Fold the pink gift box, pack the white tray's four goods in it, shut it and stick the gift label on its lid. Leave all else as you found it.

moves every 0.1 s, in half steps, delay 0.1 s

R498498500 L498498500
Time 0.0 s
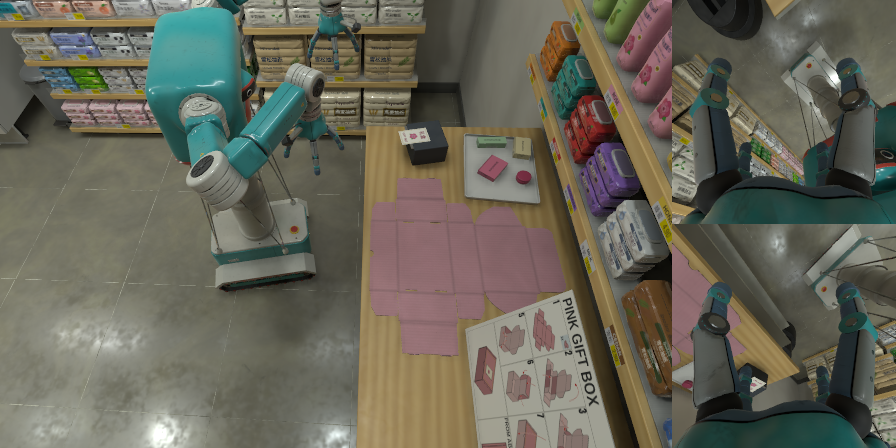C557 R477699436500600500485500599126t500427623i572500623m500572623r428500623e433658380 L489692530499600501515501401126t500573623i573500623m500427623r427500623e458651595

R498492500 L498492500
R498478500e504492499 L498478500e502490500
R498462500e508482497 L498460500e502476498
R498452500e510476499 L498450500e500466498
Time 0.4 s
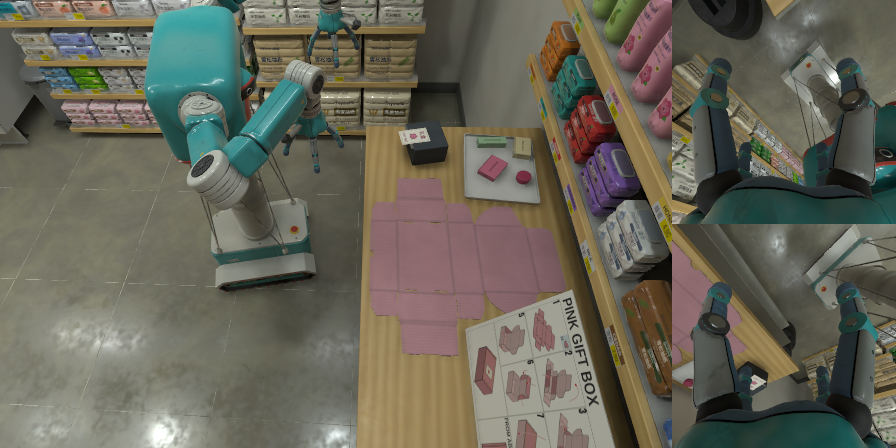C557 R477695436500600500485500599126t500427623i572500623m500572623r428500623e433656379 L489687530499600501515501401126t500573623i573500623m500427623r427500623e458648594

R498450500e510476499 L498450500e500466498
R498452500e508474499 L498454500e500466498
R498458500e506472499 L498460500e500466500
R498458500e508474499 L498458500e500466500
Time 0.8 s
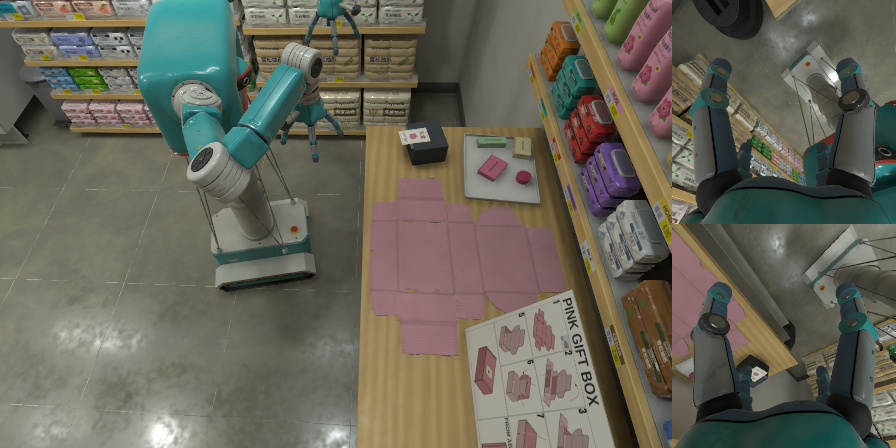C557 R477685436500600500485500599126t500427623i572500623m500572623r428500623e435650379 L488677530499600501515501401126t500573623i573500623m500427623r427500623e458640594

R498464500e508478499 L498462500e502470500
R500478500e508486499 L500478500e504480502
R500492500e506500499 Le502492502
hold
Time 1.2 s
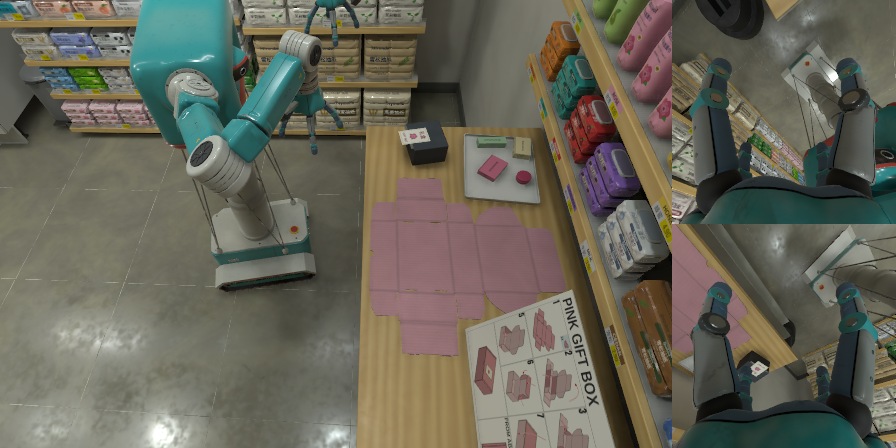C557 R477680436500600500485500599126t500427623i572500623m500572623r428500623e437647379 L489673530499600501515501401126t500573623i573500623m500427623r427500623e458635594

hold
hold
hold
B500500499
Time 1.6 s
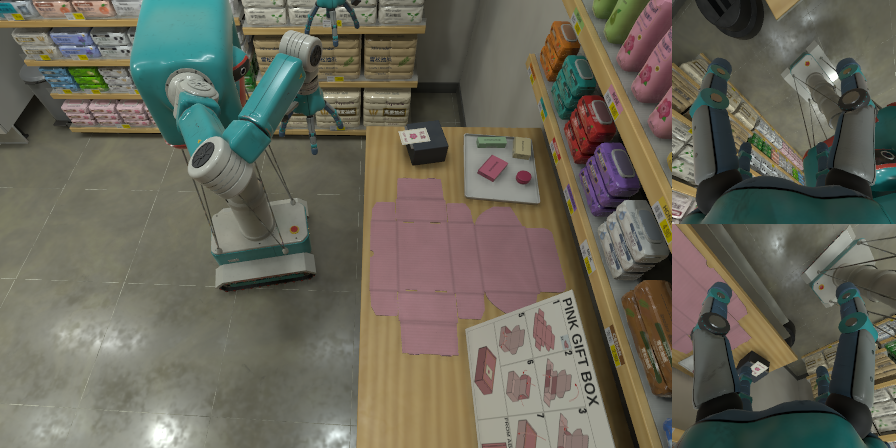C557 R477680436500600500485500599126t500427623i572500623m500572623r428500623e437648379 L489673530499600501515501401126t500573623i573500623m500427623r427500623e458635594

B500500495
B501500489
B502500482
B502499476
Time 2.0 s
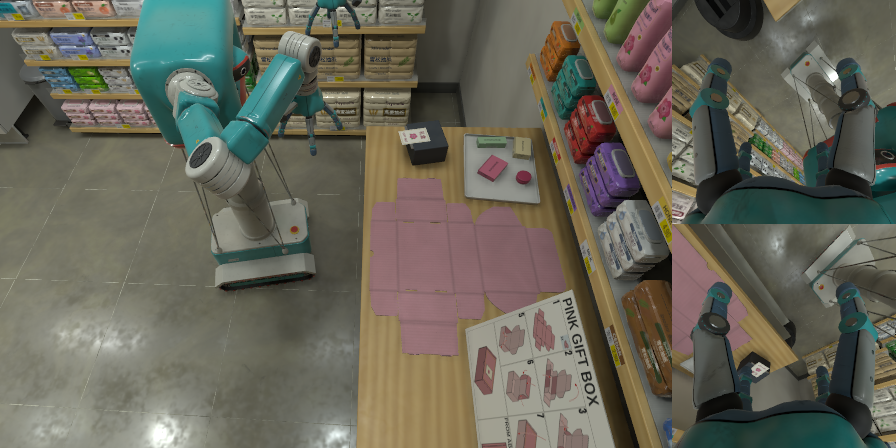C557 R475680434500600500487500599126t500427623i572500623m500572623r428500623e434648378 L489673528499600501512501401126t500573623i573500623m500427623r427500623e460635593

B502498472
L498498498 B503497468
R498498498 B504496464
B504495459
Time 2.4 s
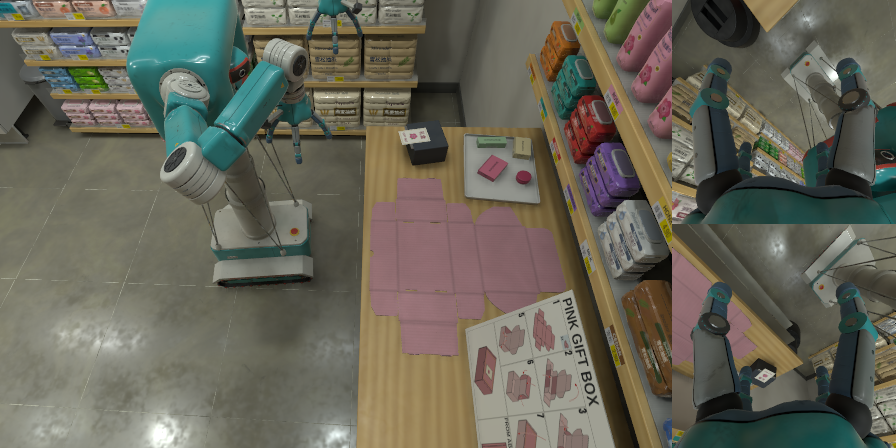C557 R467680427500600500498500600126t500427623i572500623m500572623r428500623e421648375 L491673519499600501502501400126t500573623i573500623m500427623r427500623e469635586

B504494456
B505492453
B505490450
L500498498 B506489447
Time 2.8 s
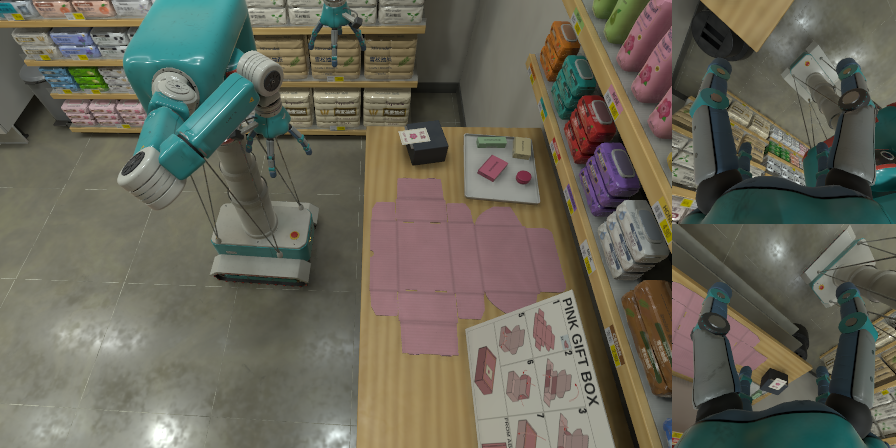C557 R454680416500600500513500599126t500427623i572500623m500572623r428500623e400648373 L493673503499600501486501401126t500573623i573500623m500427623r427500623e481635573

B506487443
B506485441
B507483439
R498498500 L500498498 B508481435
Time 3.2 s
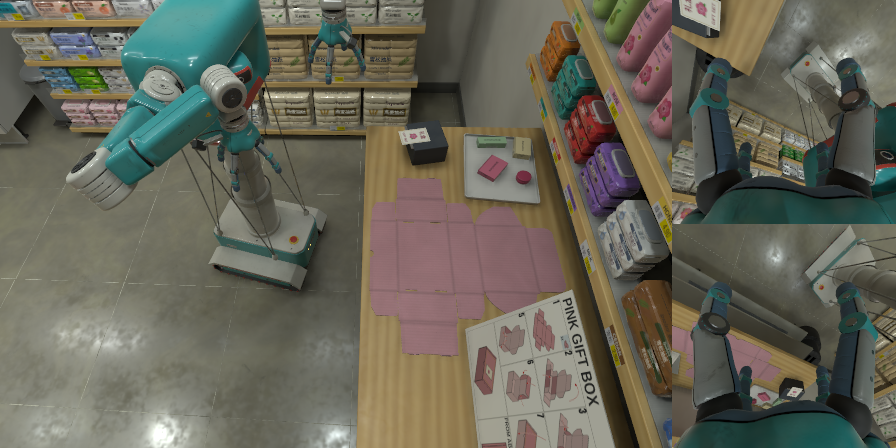C557 R435680407500600500534500594126t500427623i572500623m500572623r428500623e373648375 L491673484499600501466501406126t500573623i573500623m500427623r427500623e494635554

B508478435
B509476435
B511474434
B513471436
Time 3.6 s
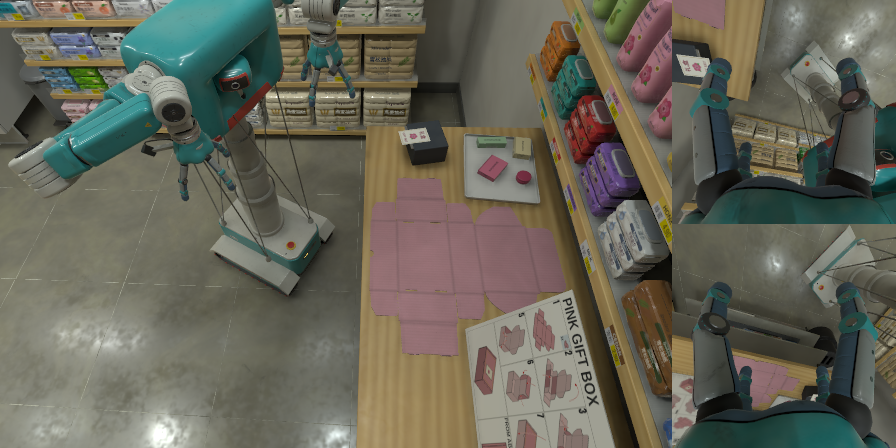C557 R410680400500600500556500583126t500427623i572500623m500572623r428500623e343647385 L483672461500600501444501417126t500573623i573500623m500427623r427500623e504635528

B513470436
R500498500 B513468435
B513465437
B512463439
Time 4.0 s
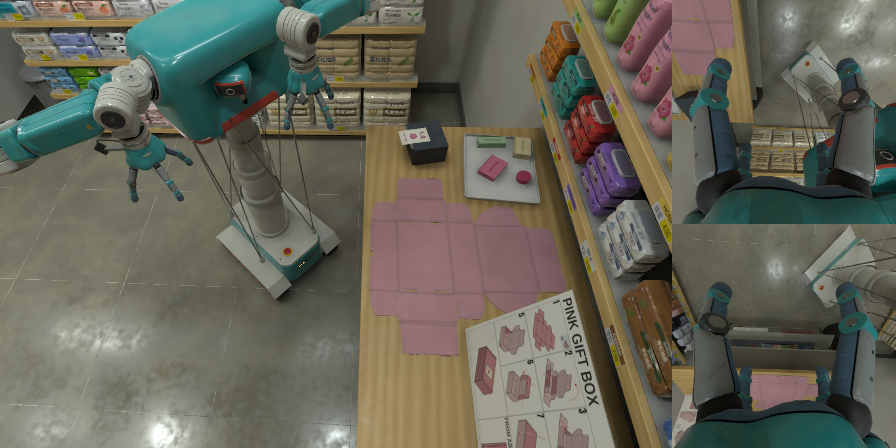C557 R386680399500600500575500566126t500427623i572500623m500572623r428500623e316647401 L472672439500600501425501434126t500573623i573500623m500427623r427500623e509635499

B512461437
B512458437
B511456439
R500498498 B510454440
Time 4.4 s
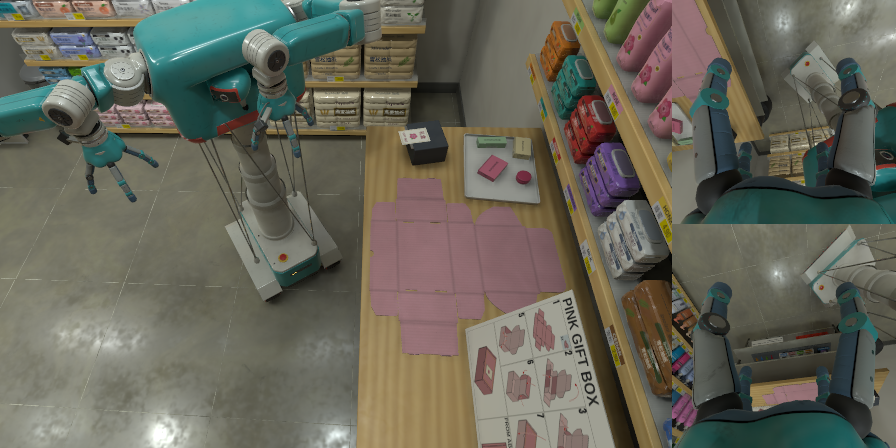C557 R362680403500600500589500545126t500427623i572500623m500572623r428500623e296647423 L456673421500600501411501455126t500573623i573500623m500427623r427500623e507635470

L498498500 B510451442
B510449445
B509447447
B508444448
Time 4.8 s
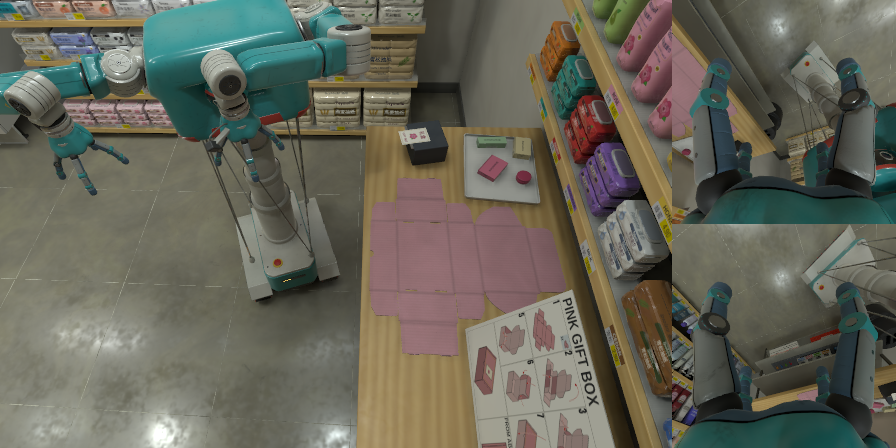C557 R342680411500600500597500524126t500427623i572500623m500572623r428500623e282647446 L437673407501600501403501477126t500573623i573500623m500427623r427500623e498635443

B508442452
B507440457
B506438460
B505436463
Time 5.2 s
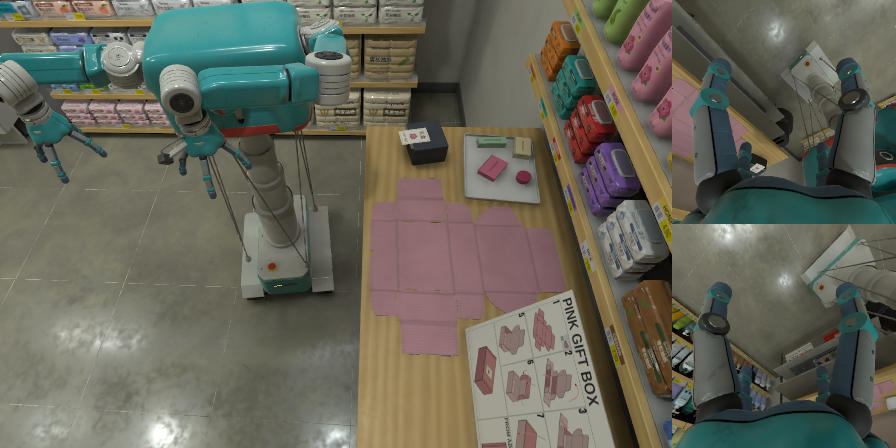C557 R327680422500600500600500504126t500427623i572500623m500572623r428500623e276647468 L420673399501600501400501497126t500573623i573500623m500427623r427500623e486635422

B504434468
B503432473
B502430477
R500498500 B502429482
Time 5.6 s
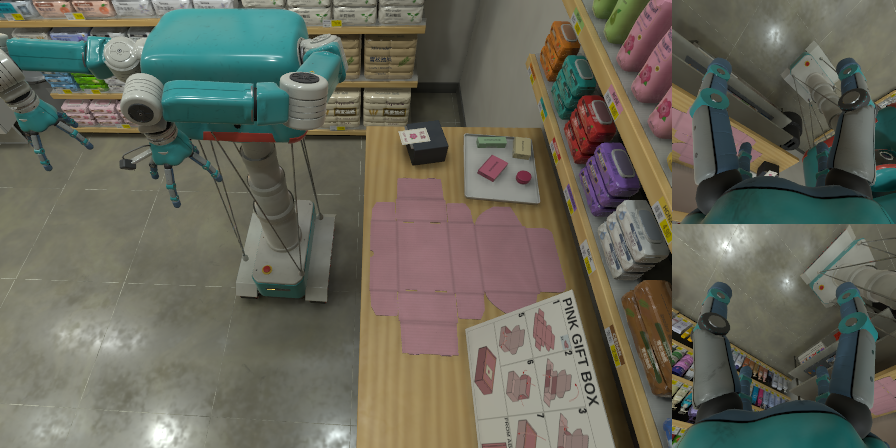C557 R318680431500600500599500489126t500427623i572500623m500572623r428500623e273647485 L405673395501600501401501512126t500573623i573500623m500427623r427500623e475635407

B502427487
B501426492
B502425496
B501426477
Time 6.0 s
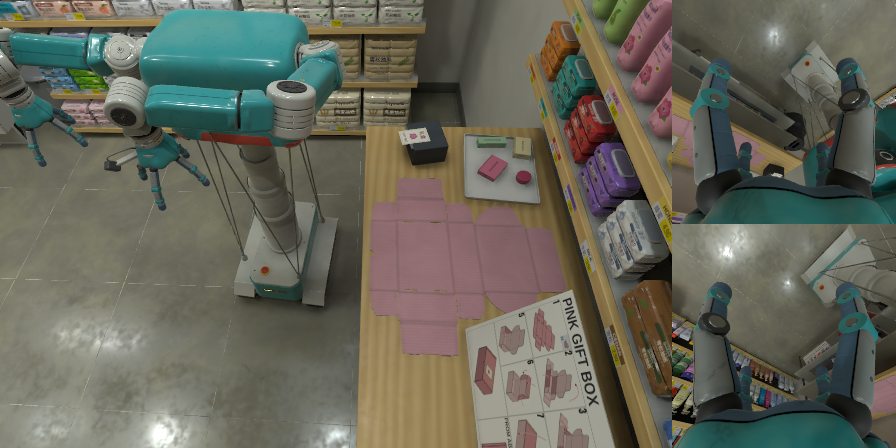C557 R317680431500600500599500487126t500427623i572500623m500572623r428500623e273648486 L404673393501600501401501513126t500573623i573500623m500427623r427500623e473635406

B503426463
L495496507 B505426469
R496498501 B510424501
R503498492 L505500493 B516423522
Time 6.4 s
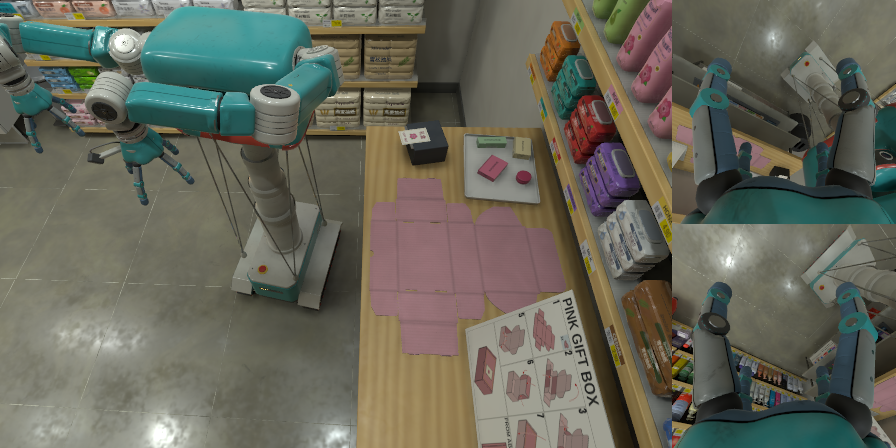C557 R310680442500600499597500476126t500427623i572500623m500572623r428500623e273647500 L393672396501600500403501524126t500573623i573500623m500427623r427500623e464635399

B524424523
L500498500 B534424523
R496500498 B544425523
B553426523
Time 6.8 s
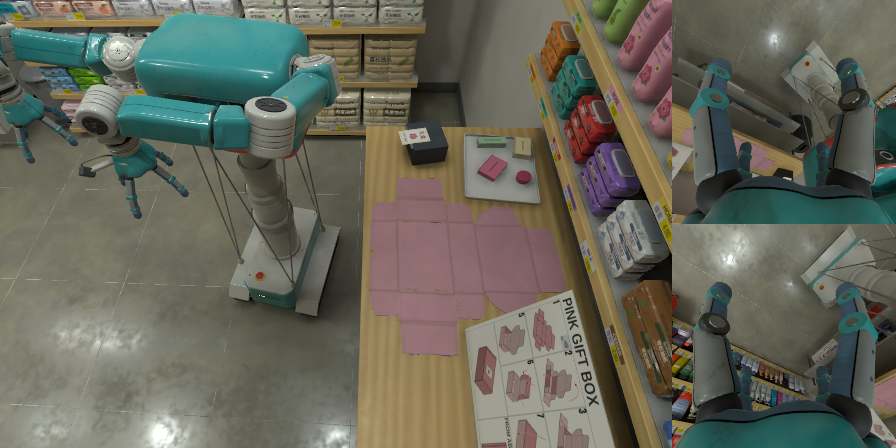C557 R308680430500600499597500476126t500427623i572500623m500572623r428500623e270648488 L390672383501600500403501524126t500573623i573500623m500427623r427500623e461635387

B560427523
B565428523
B569430524
B571431524
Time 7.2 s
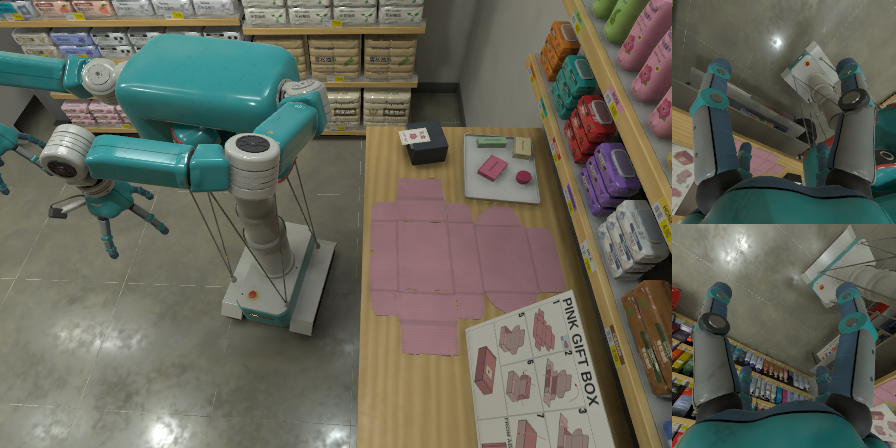C557 R301680404500600500597500476126t500427623i572500623m500572623r428500623e264648463 L384673358501600501403501524126t500573623i573500623m500427623r427500623e455635362

B570432524
B566433524
B561434524
B554435524
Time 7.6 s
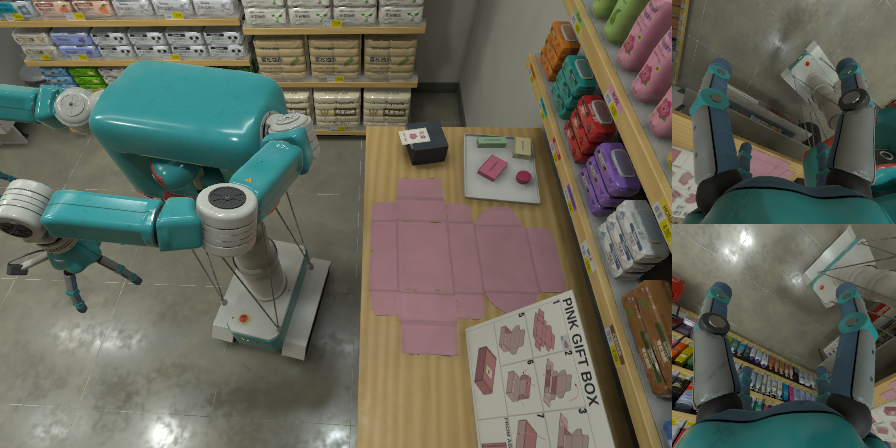C557 R295680378500600500597500476126t500427623i572500623m500572623r428500623e258648437 L378673332501600501403501524126t500573623i573500623m500427623r427500623e448635336

B546435524
B536436524
B525436524
hold
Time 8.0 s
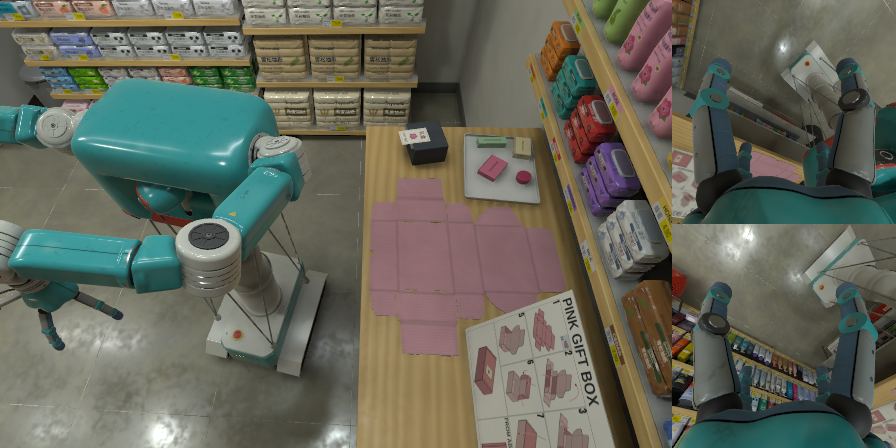C557 R292680365500600500597500476126t500427623i572500623m500572623r428500623e255648424 L374673318501600501403501524126t500573623i573500623m500427623r427500623e445635323

hold
R506498503
hold
R493500505
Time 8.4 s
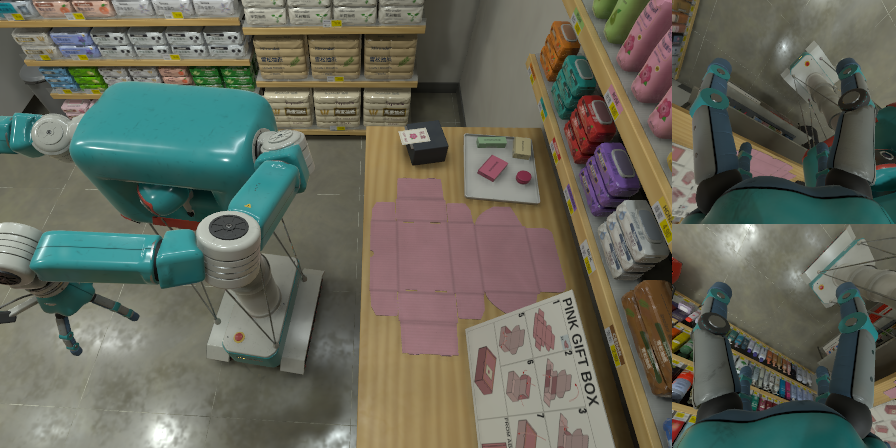C557 R295680360500600500598500481126t500427623i572500623m500572623r428500623e254648417 L380673318501600501402500519126t500573623i573500623m500427623r427500623e450635326

hold
hold
R504496497
hold
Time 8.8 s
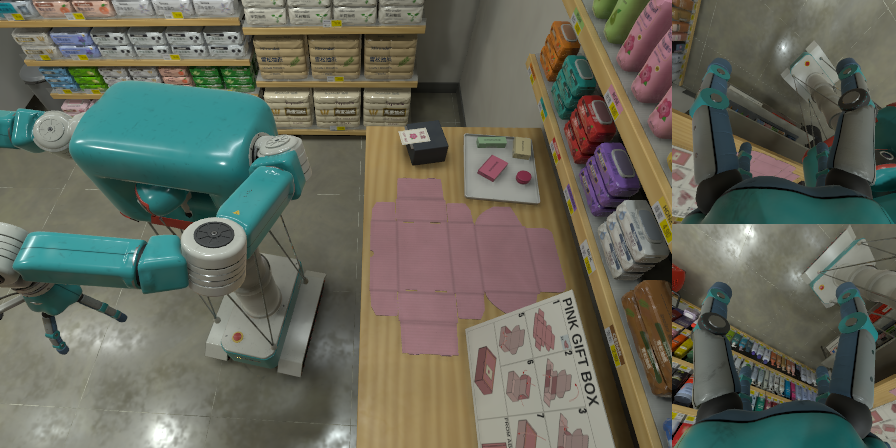C557 R294680360500600500598500481126t500427623i572500623m500572623r428500623e254648417 L379673317501600501402501519126t500573623i573500623m500427623r427500623e449635325

hold
B501500498
B501500503
L499498506 B503500514
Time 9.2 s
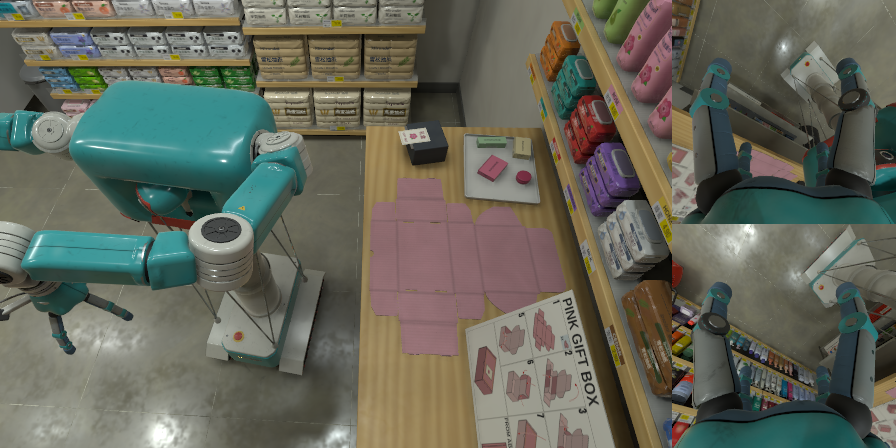C557 R294680362500600500598500481126t500427623i572500623m500572623r428500623e254648419 L379673320501600501402501520126t500573623i573500623m500427623r427500623e449635327

B505499525
R503500494 B504500529
B503500532
L500496504 B503501534
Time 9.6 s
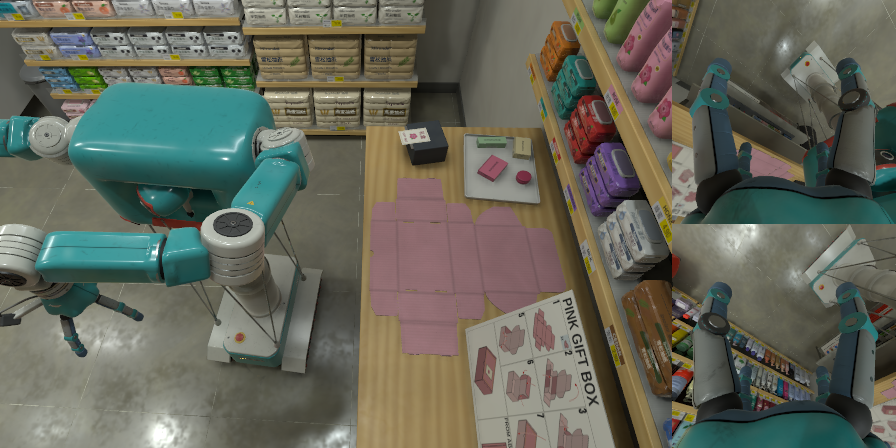C557 R298680353500600500599500489126t500427623i572500623m500572623r428500623e254648406 L386673317501600501401501512126t500573623i573500623m500427623r427500623e456635330

B502503538
R502496498 B501504544
B501505550
B501506555
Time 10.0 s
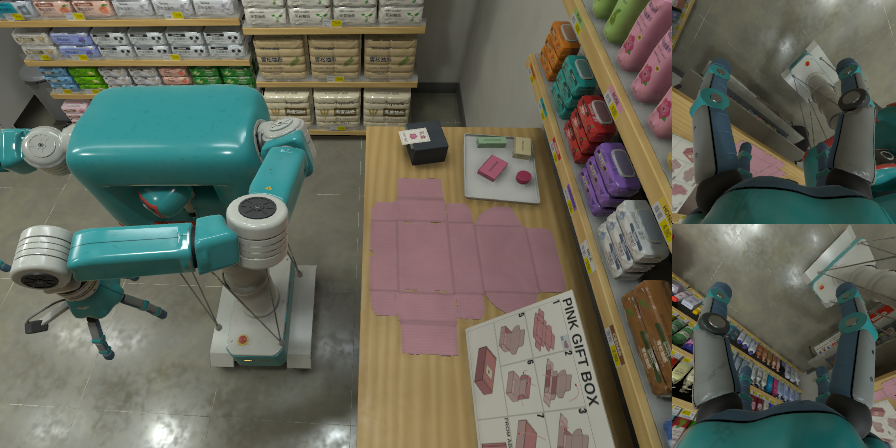C557 R307680340500600500600500502126t500427623i572500623m500572623r428500623e256648387 L399673316501600501400501498126t500573623i573500623m500427623r427500623e466635337

R500498500 L502498500 B501508558
B501510562
B502512565
B502513568
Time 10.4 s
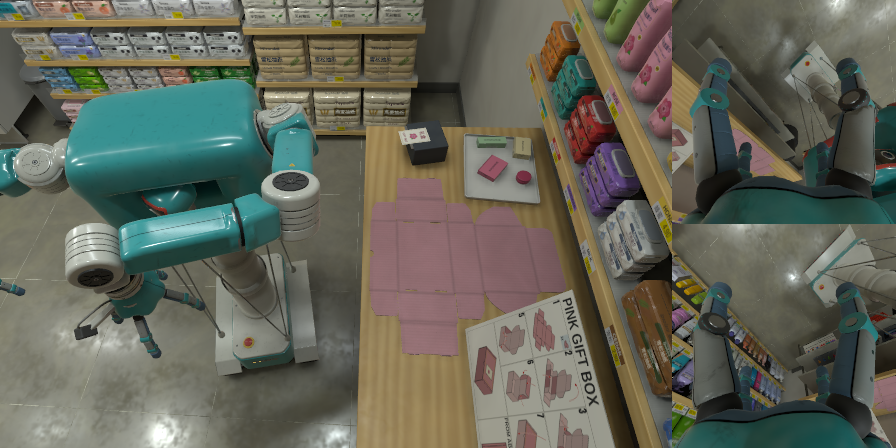C557 R322680323500600500598500521126t500427623i572500623m500572623r428500623e263648359 L417673317501600501402501479126t500573623i573500623m500427623r427500623e479635351

R502498500 B501515569
B502518573
B503520578
B504522579
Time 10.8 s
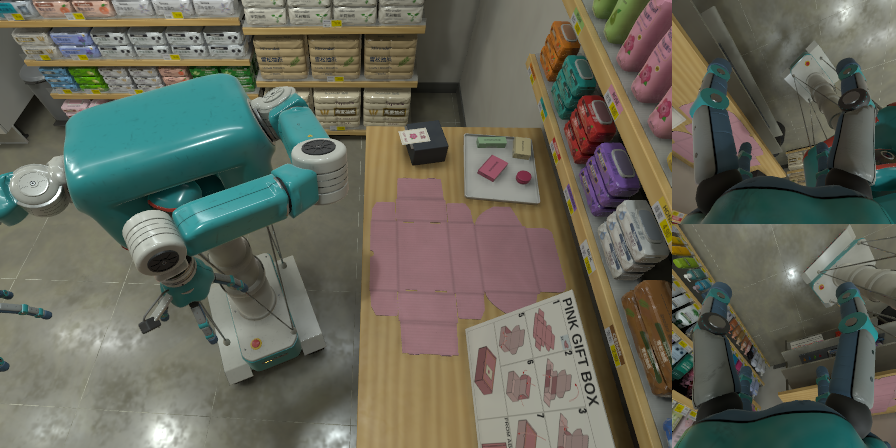C557 R344680307500600500591500542126t500427623i572500623m500572623r428500623e278648329 L437672323500600501409501458126t500573623i573500623m500427623r427500623e490635370

R502498498 B505524579
L500498502 B506526576
B505529567
L500498500 B505532564
